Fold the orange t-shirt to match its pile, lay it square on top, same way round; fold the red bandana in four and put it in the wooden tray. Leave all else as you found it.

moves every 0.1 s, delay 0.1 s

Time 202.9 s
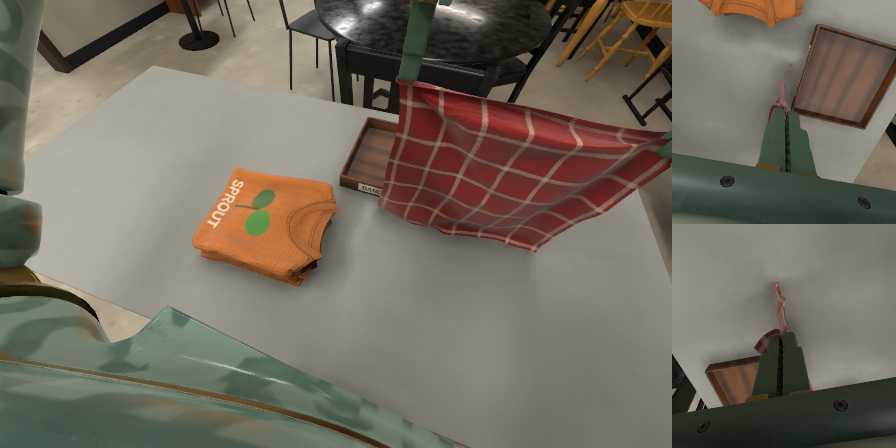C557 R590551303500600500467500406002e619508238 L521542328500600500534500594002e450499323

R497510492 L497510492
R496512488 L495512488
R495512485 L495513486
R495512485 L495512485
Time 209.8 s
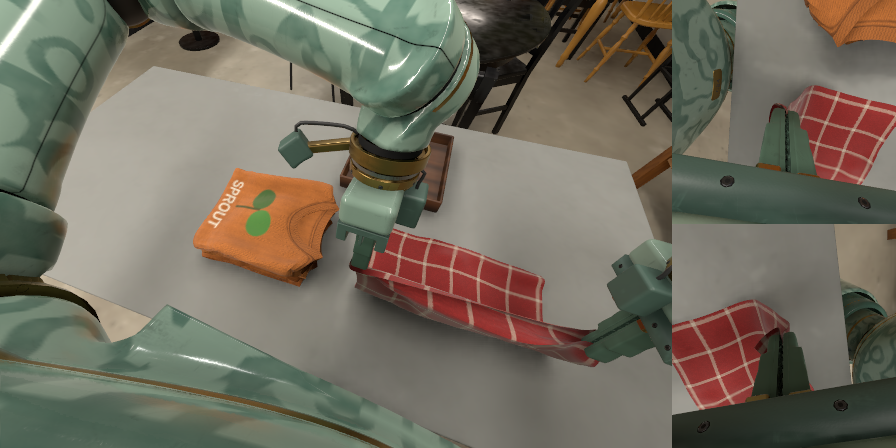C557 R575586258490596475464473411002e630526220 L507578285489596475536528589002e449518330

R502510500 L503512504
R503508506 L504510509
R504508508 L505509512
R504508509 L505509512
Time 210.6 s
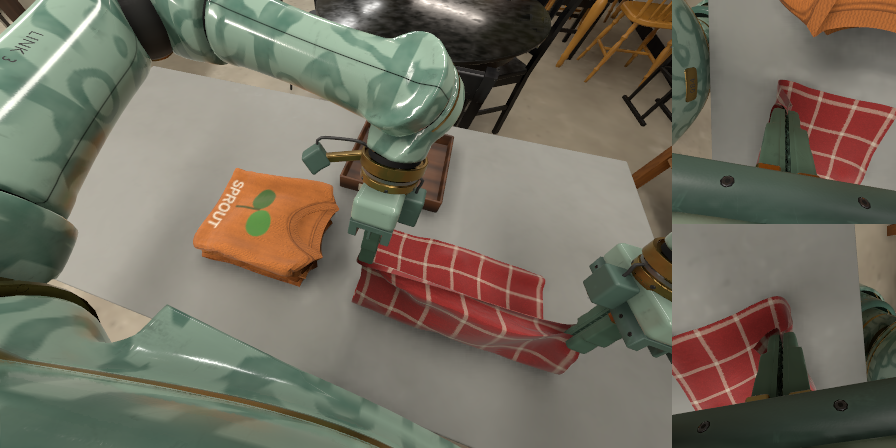C557 R578594262488596473463470412002e630530222 L511588292489596473537529588002e450526331

R503507508 L504510511501500500500
R503508508501501499500 L504509510
R502508507 L504509509501500500500
R503508507501500499500 L503510510
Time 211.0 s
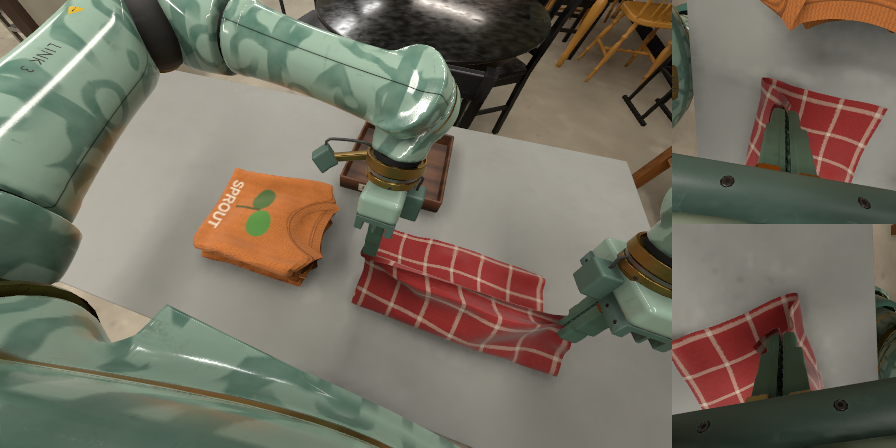C557 R579598266489596473462471412002e630532225 L513592297489596473537529588002e451529332

R503507507501500500500 L503510510501500499500
R502507507501500500500 L503510510501500499500
R502508507 L504510510
R503508507501500499500 L504510510501500500500
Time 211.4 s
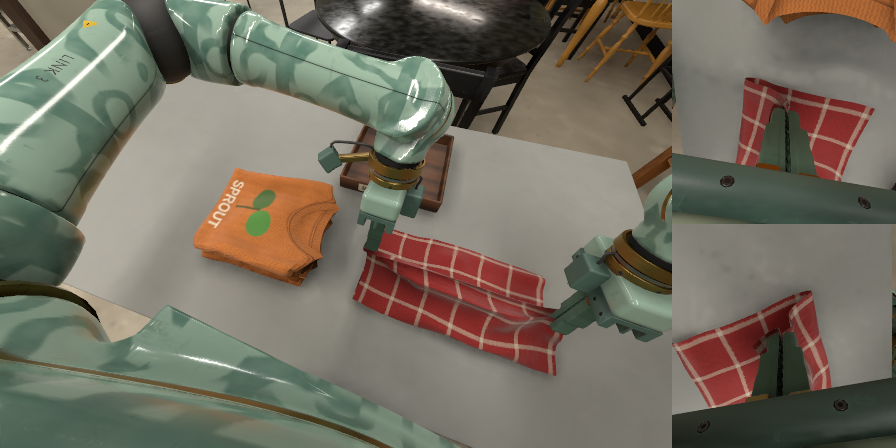C557 R580601269489596474462472412002e629534227 L514596301489596474538528588002e452533332

R503508507502500499500 L504510509502500500500
R502507506 L503510509
R502506505 L503509508501500499500
R502506504501500500500 L503508507501500499500
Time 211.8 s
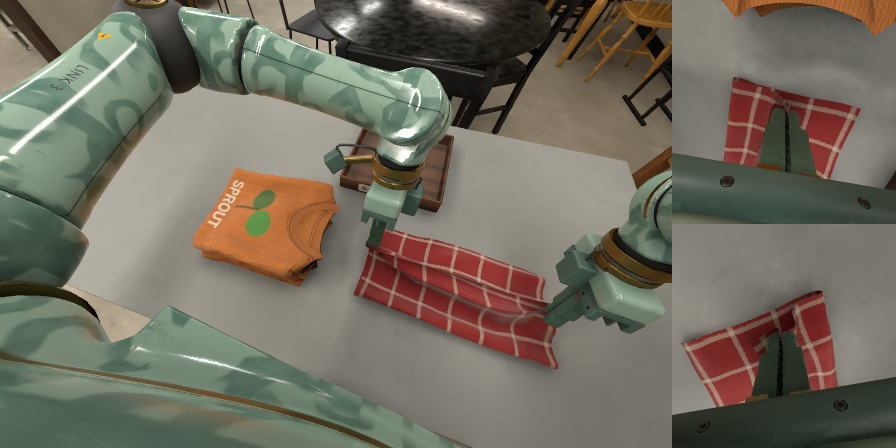C557 R581605272490597476462474411002e629536228 L516601305489596476538526589002e453536332

R502505504502500499500 L503508507502500499500
R501505504 L502508507
R501505504501500499500 L502509506501500499500
R501505504501500499500 L502509507501500499500
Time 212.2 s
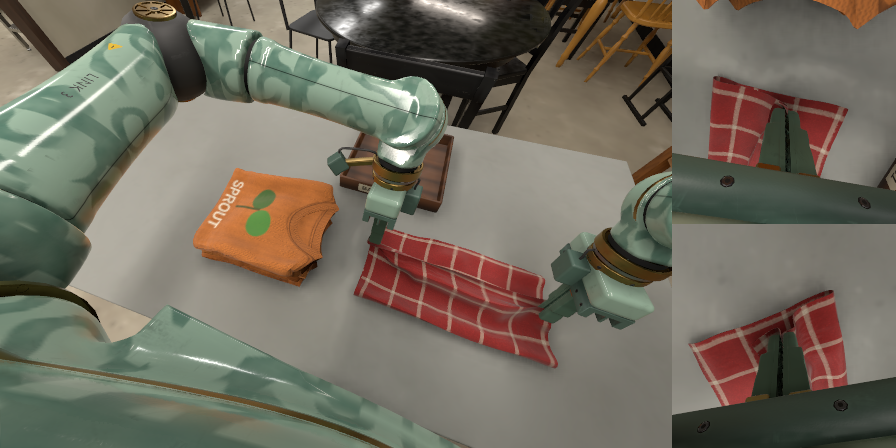C557 R582607274491597478462476411002e628537229 L517604308490597478538524589002e453538332

R502505503502500500500 L503508507502500500500
R501505503502500500500 L503508507502500500500
R502505504 L502508506502500499500
R501505504501501499500 L501508506e499510500
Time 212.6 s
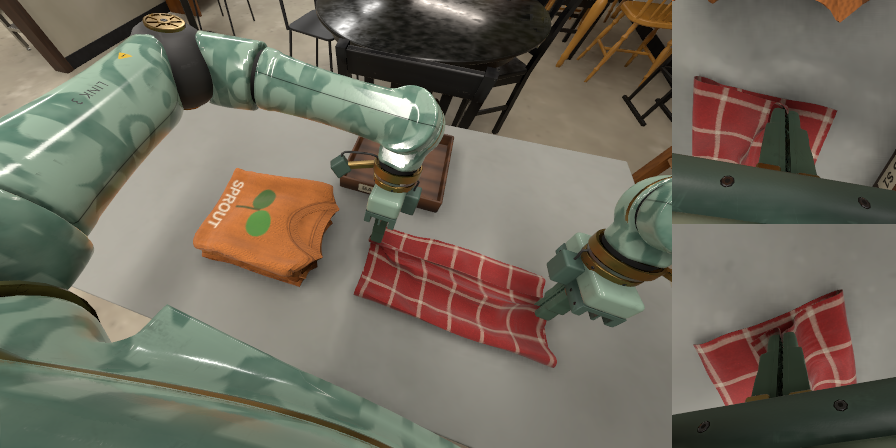C557 R583609275491597479462478410002e628538229 L519608311491597479538522590002e454541331

L501505504
R500501500
hold
hold
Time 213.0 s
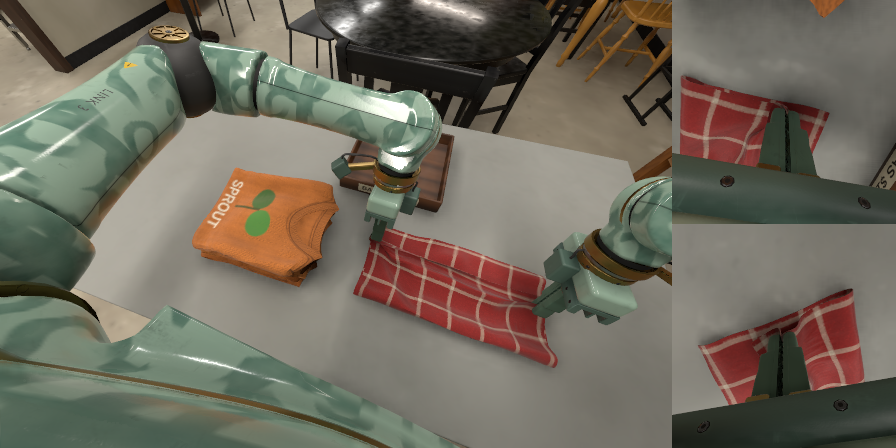C557 R583611276492598481461479410002e628539230 L519610313492598481538521590002e454543331

R500502500504500498500 L499502500
R501504501508500497500 L500503500
R502504501510500496500 L500504500
R502504502510500496500 L500504500
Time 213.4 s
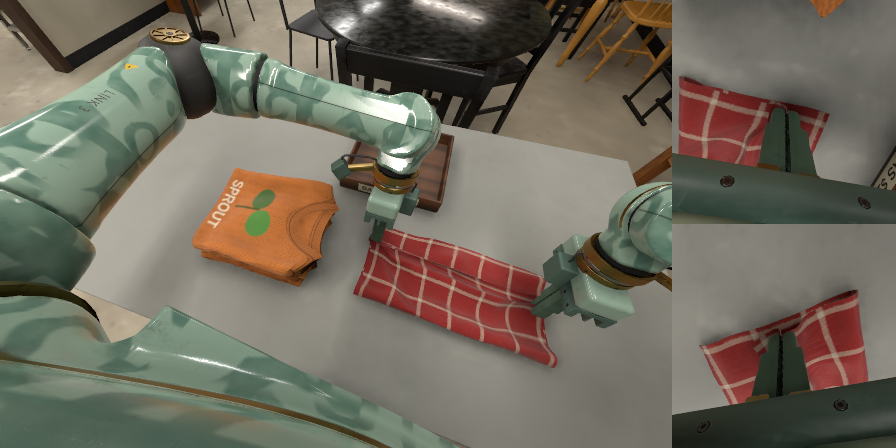C557 R583612277494599486461485409002e629540228 L519611313492598481538521590002e454544331

R501505501508500497500
R501505500505500498500 L500501500
R501504500504500498500
R500504500503500498510 L500500500500500500510
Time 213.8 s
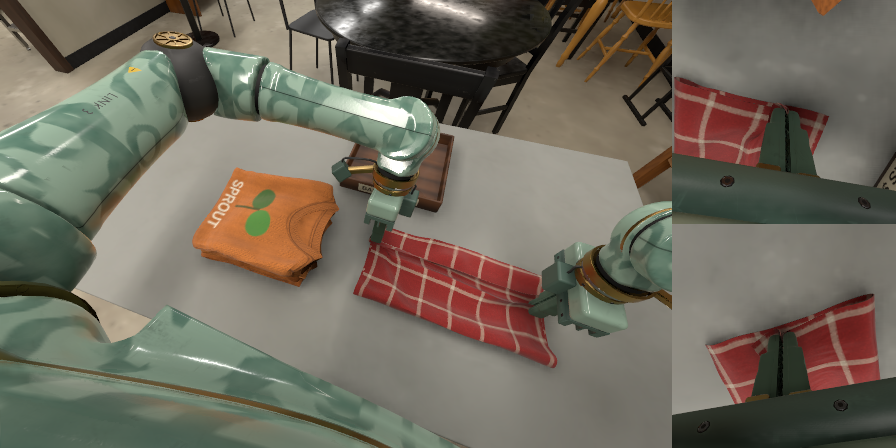C557 R584614277498600497461496408002e630541225 L519612313492598481538521590002e454544331

R500503501502500499506 L499500500500500500505
R501503502500500500494 L500500501500500500497
R502503503500500500505
R502503503500500500515 L501499501
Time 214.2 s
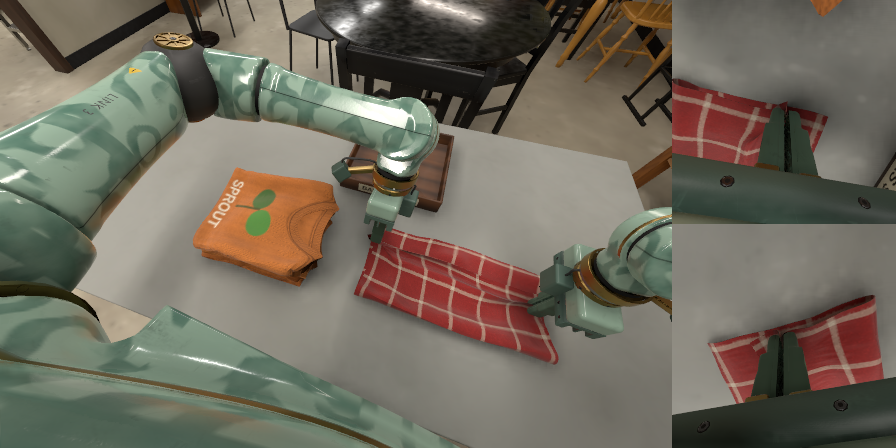C557 R584614278500600500461500408002e630542224 L519613313492598481538521590007e454545331

R501503502 L501499501
R501503502500500500506 L501499501501500500505
R501503503 L500500502
R501503503500500500505 L500500502500500500503
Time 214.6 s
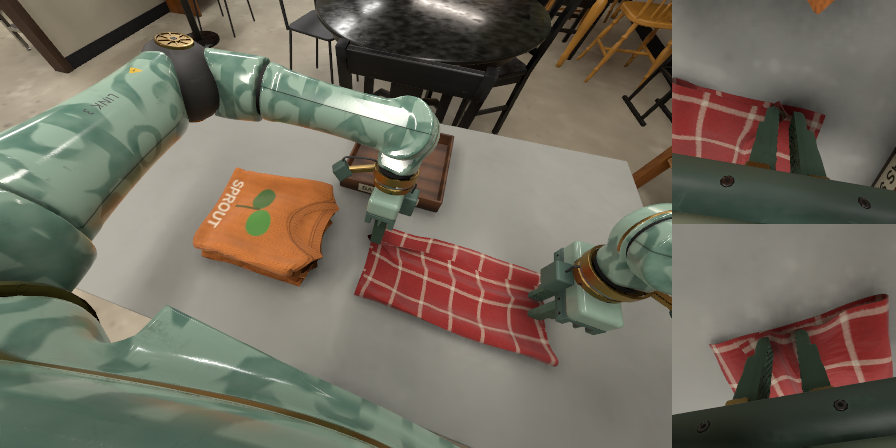C557 R585614279500600500461500408023e630542225 L520612314492598481538521590012e455545331

R501503503
R502503502500500500506 L501499501500500500503
R502503503 L501499501
R502503503500500500506 L501499501500500500503
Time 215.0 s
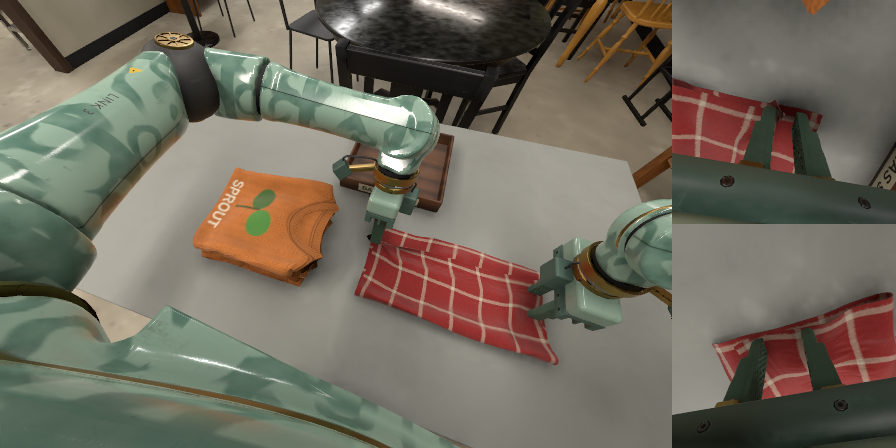C557 R585614280500600500461500408034e629542226 L520613314492598481538521590018e455545331

R502503503 L501500502
R501503502500500500506 L501500502500500500503
R501503502
R501501502 L500498501
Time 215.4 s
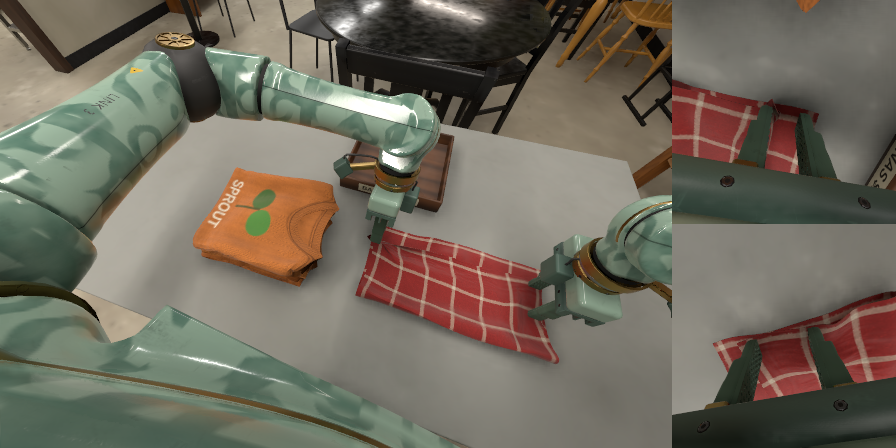C557 R586614282500600500461500408046e629542226 L520612315492598481538521590024e455545331

R501496502 L500494501502500499500
R501489502 L501489502504500498500
R500483500 L500487501504500498500
R500481500 L499486500504500498500
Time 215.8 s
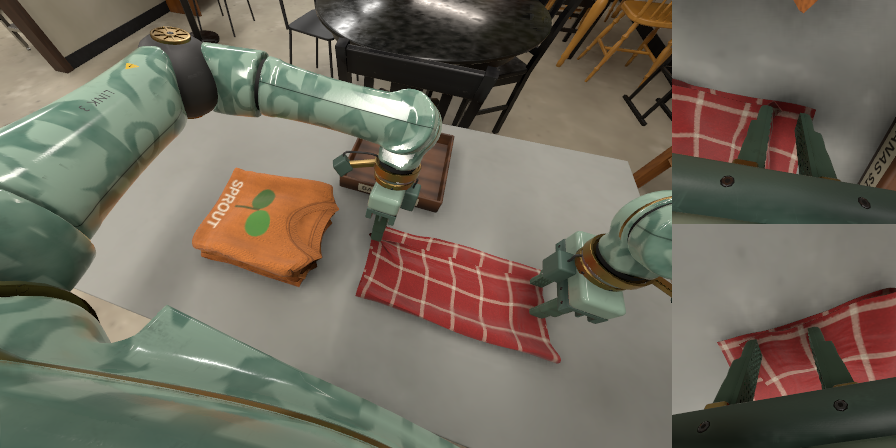C557 R586612282500600500461500408046e629541226 L520610316493598484539518591024e454543331

R500480500 L498483500505500498500
R501477499 L497480498506500498500
R501476498 L496478497506500498500
R501476499 L495478496506500498500
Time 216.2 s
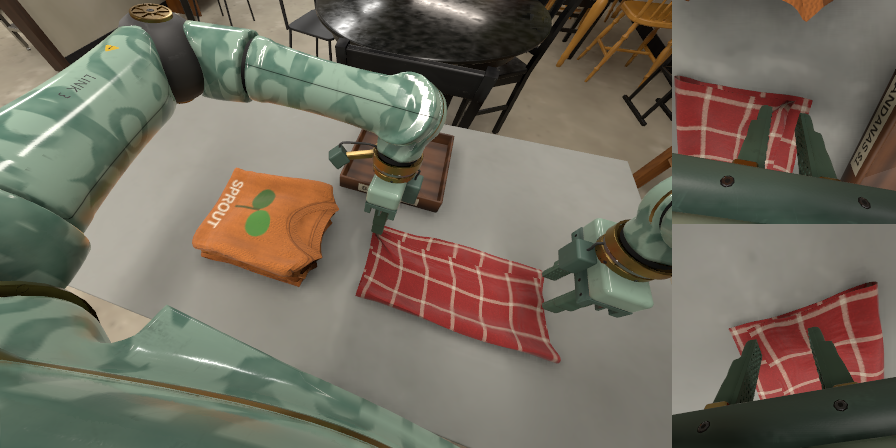C557 R587604282500600500461500408046e630537225 L520603316496600491539510592024e452538332

R501476500 L495478497505500498500
R501477499 L496479497505500498500
R501486499 L497487498
L499495499
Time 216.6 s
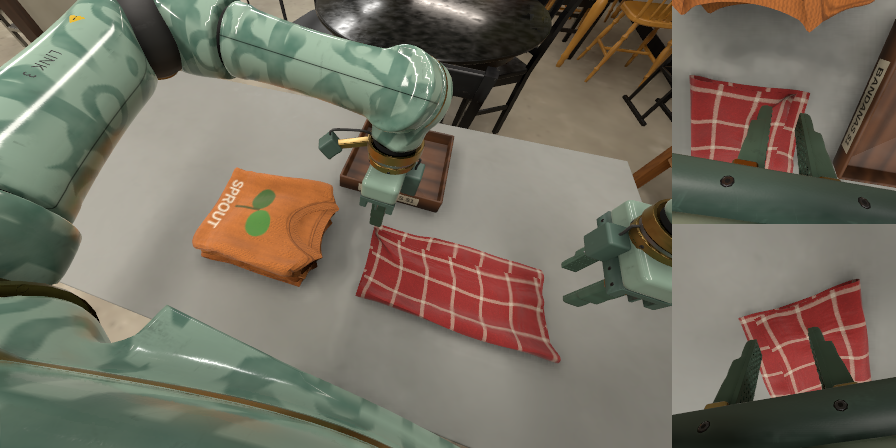C557 R587594282500600500461500408046e630532224 L518594315500600499539501592024e449530332

R500500500
hold
R499500500 L501501498500500500505
R493505504 L508505496
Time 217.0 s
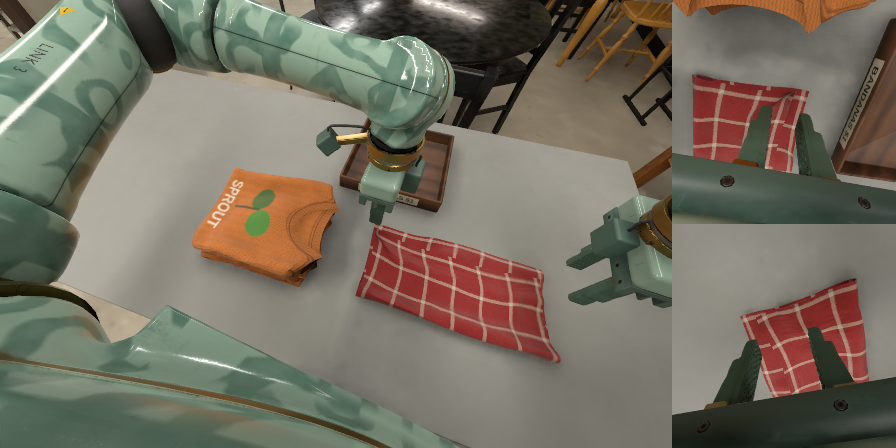C557 R587593282500600500461500408046e630531224 L518593314500600500539500592024e449529332

R487511509500499501500 L515511494500499499505
R484514512500498501500 L519514492499498499500
R484514512500498501503 L520514492499498499505
R484514511500498501500 L520513492499498499500
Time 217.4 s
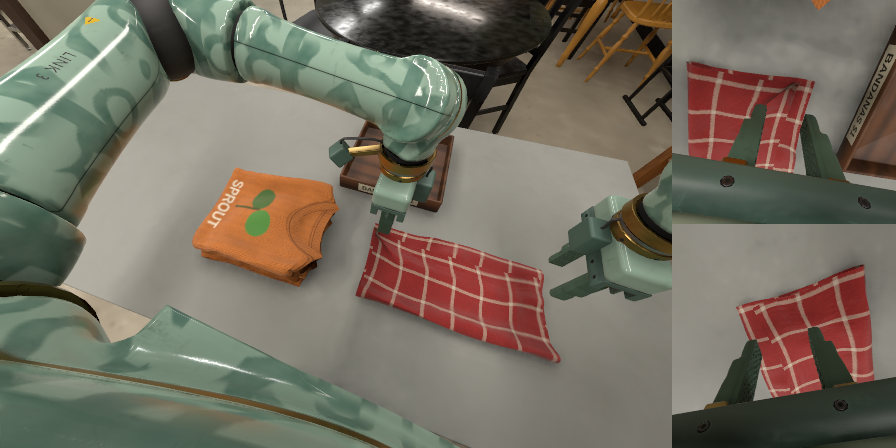C557 R583597285499600500462499407046e628533229 L523597312501600499538500593034e454532331

R484514511500498502500 L520513492500498499506
R484513511 L520514492500498499500
R484513512501498501500 L520513492499498499505
R484514511501498501500 L519513492
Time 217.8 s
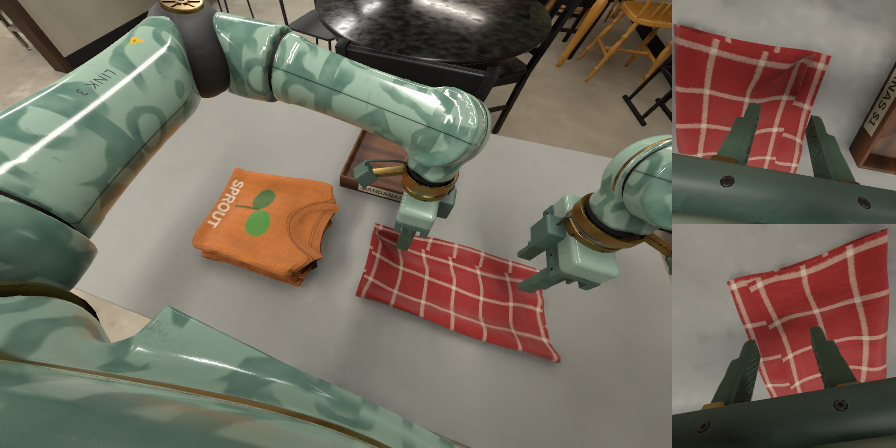C557 R577603290497600499465498407049e625536237 L532603309501600498535501594045e463536330

R485513511500498501500 L518512492499499499500
R490508507500499501500 L512508494
R496502502
hold
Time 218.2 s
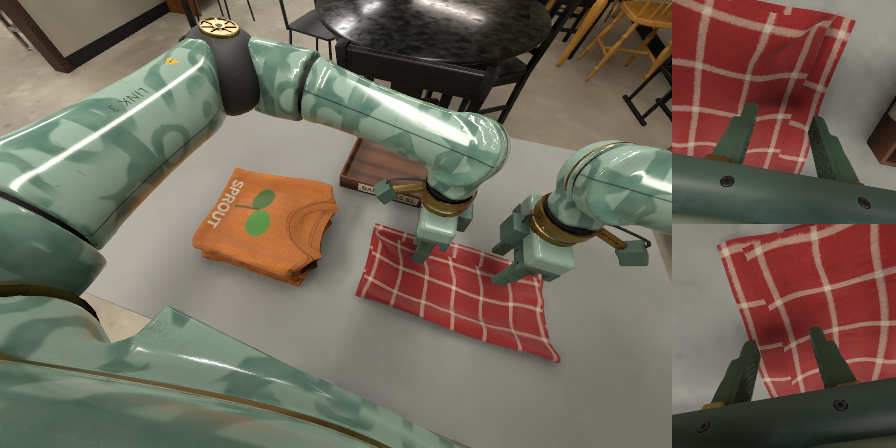C557 R571608295496600499467498406049e622540244 L539608306502600497534502594050e470540327

hold
R500504500e500499501 L500504500
R500508500 L500508501
R500509500 L500510500
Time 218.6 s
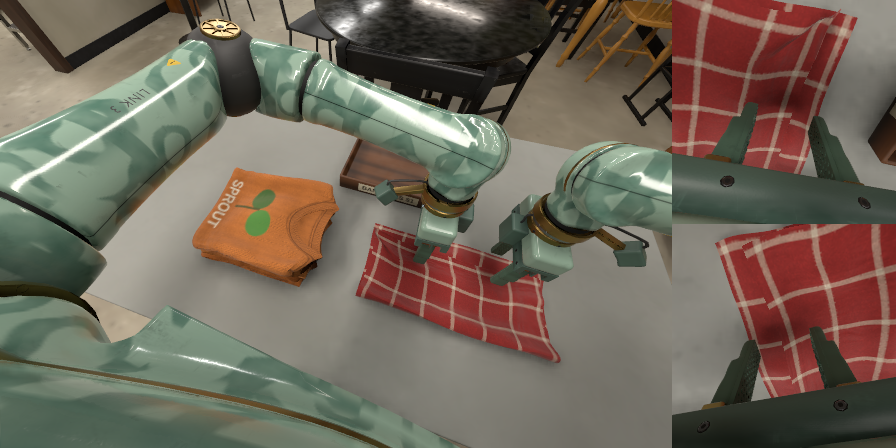C557 R571608295496600499467498406049e622540244 L539608306502600497534502594050e470541327

R500509500 L500509500
R500508500 L499507500
R500506500 L499505500
R500504499 L500504500
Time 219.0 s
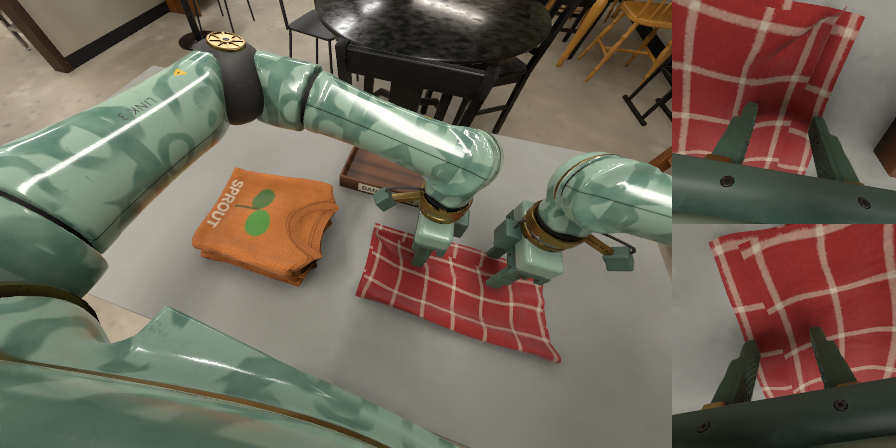C557 R571612295496600499467498406049e622542244 L539612306502600497534502594050e470543327

R500504499 L500504499
R500504499 L500504499
R499504500 L500504499
hold
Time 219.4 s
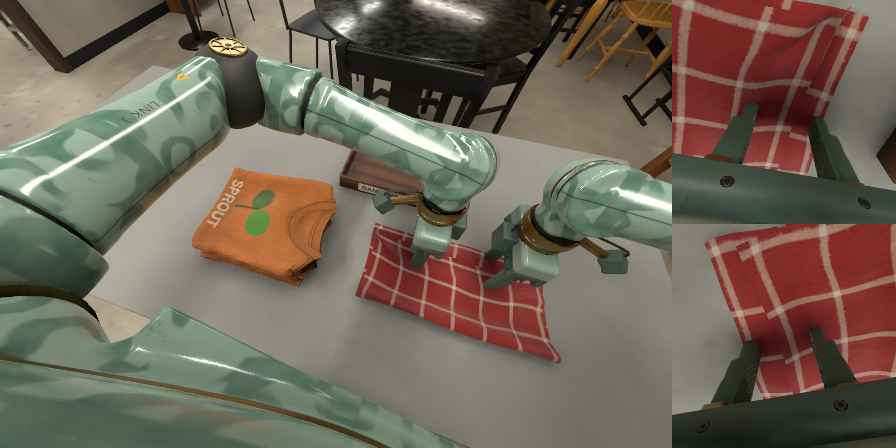C557 R571614295496600500467498406049e622543244 L539614306502600497534502594050e470544327

hold
R500503499
L499503500
R500503500499500500497 L499503500499500500496
L500503500
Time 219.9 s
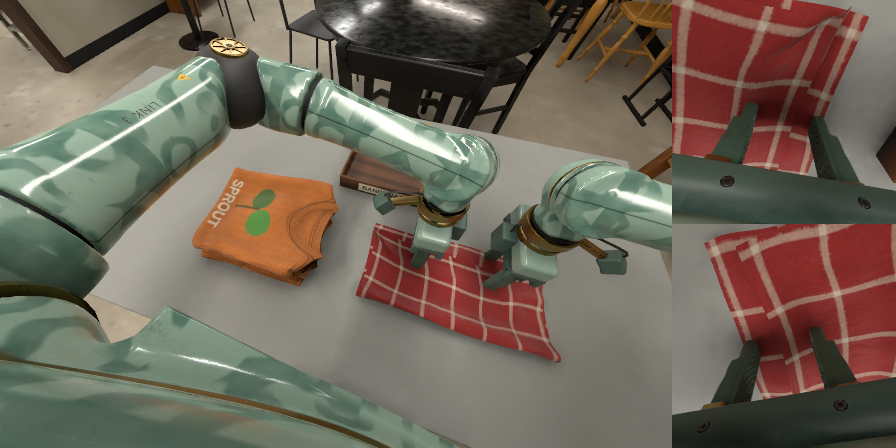C557 R571614295497600500467499406049e622543244 L539614307503600498534501594050e470544327

R500503501499500501495 L500503501499500500496
R501503501
R501503502500500500496 L500503502499500500497
R501503502 L500503503
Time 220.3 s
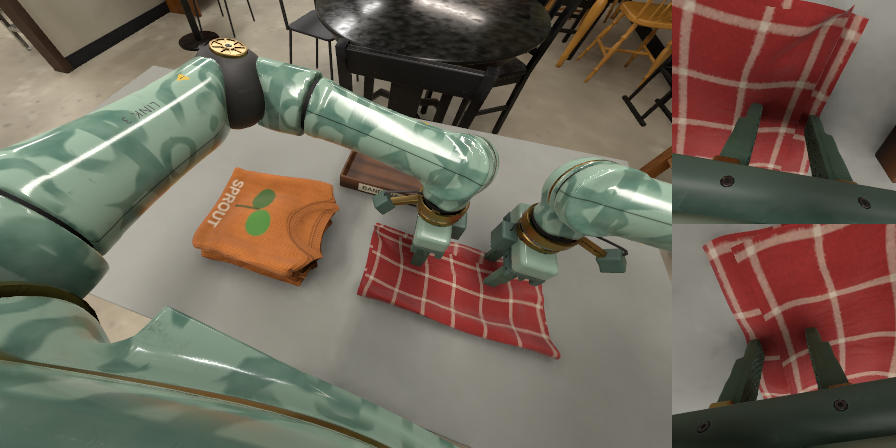C557 R571614296496600500467499406041e622543245 L539614307503600498534501594042e470545327

R501503502499500500497 L500503503500500500497
R501503503 L501503503
R501503503
L500503502
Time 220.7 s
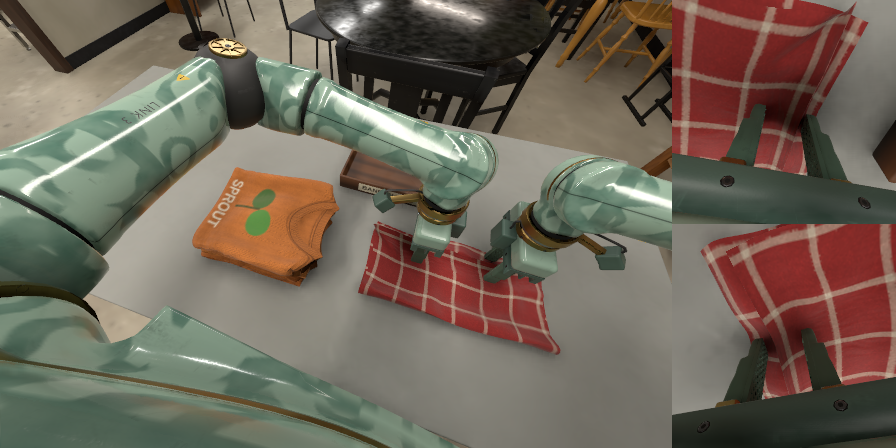C557 R572614297497600500467499406034e621543245 L539614308503600498534501594036e470545327

hold
hold
R500498500 L500499501
R500494500 L500494501
R500490500 L500490500
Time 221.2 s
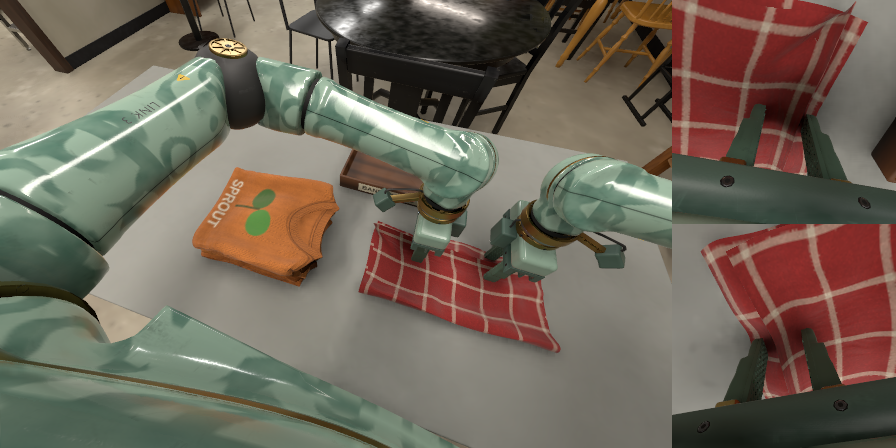C557 R572614297497600500467499406034e621543245 L539614308503600498534501594036e470545327

R499488499 L499488499
R499488499 L499488499
R499489499500501500503 L500489500500501500503
R497490495500507500500 L502490502499507500500
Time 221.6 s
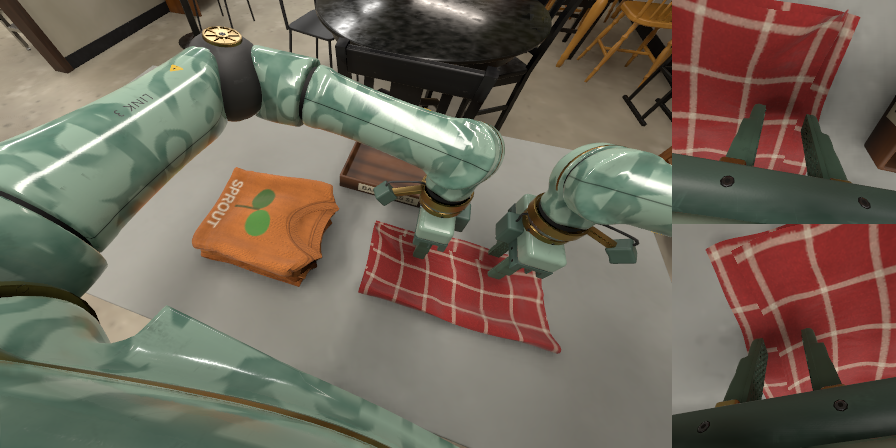C557 R572610297496600499467498406034e621540245 L539609308503600498534501594036e470542328

R494491490501514500500 L504492503500514500500
R492492487501518501500 L505493503500517500500
R492492487500518501504 L505493504500518499503
R492493487500518500500 L505492504500518499500
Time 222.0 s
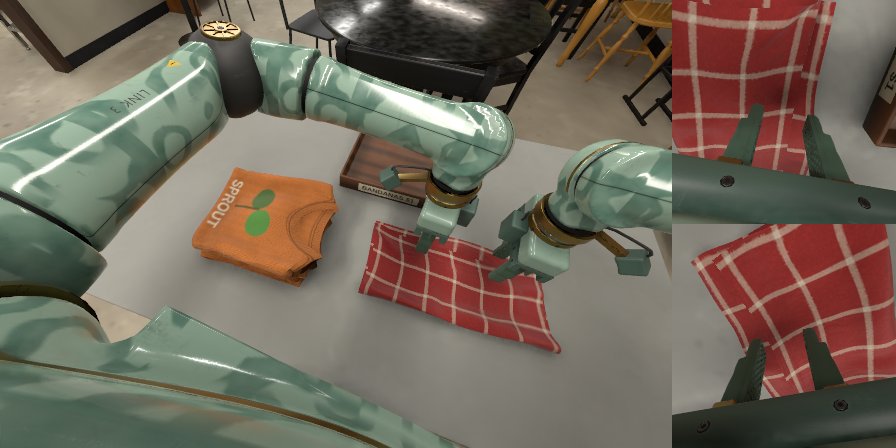C557 R570606293496600501451499413037e622537243 L541606309503600497549502587039e470541327

R491493487500518500500 L504493504500518499500
R492492487500518500500 L505493504500518499500
R492492487500517500505 L505493504501518499504
R492492487501517500500 L505492504501517499500
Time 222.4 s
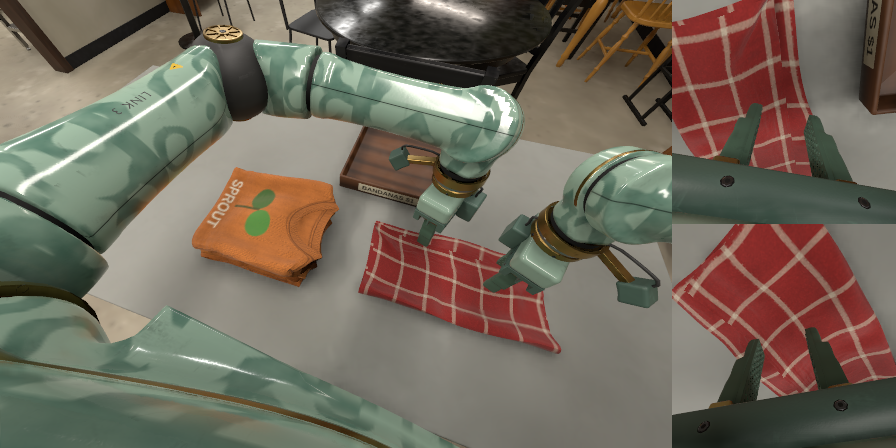C557 R566603288497600503430499428041e623533242 L543603311503600495570501572042e471542327

R492492487501518500500 L505492504500517500500
R492493487500518500500 L505492504500518500500
R492493488500518500504 L505493503501518499504
R490496490500518501500 L506497500500517499500
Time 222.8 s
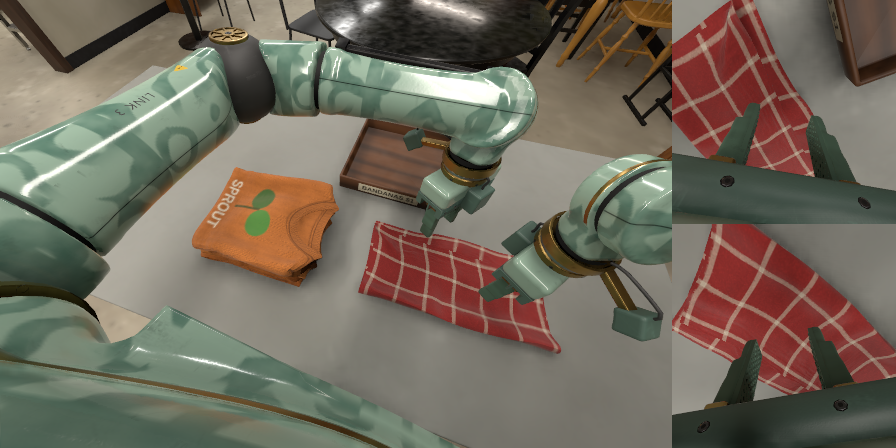C557 R563600283498600504416500446046e623529242 L545600313502600495584501554046e473542326

R488500493500518501500 L508500496500517500500
R488502495500517500500 L509502494500518500500
R488502495500517500503 L509502495501518500503
R487502495500518500500 L509502495501518499500
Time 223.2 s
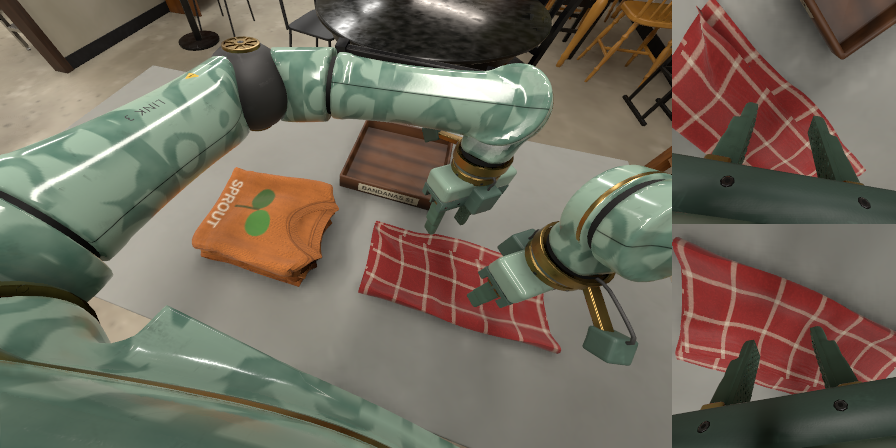C557 R558599280499600505404500472050e621527244 L548599312501600494596500527050e477544324

R487502494500518500500 L509502494500517499500
R487502494500518500500 L508502494500517500500
R487502495500518501503 L508502495500518500503
R488502495500518501500 L509502494500518500500
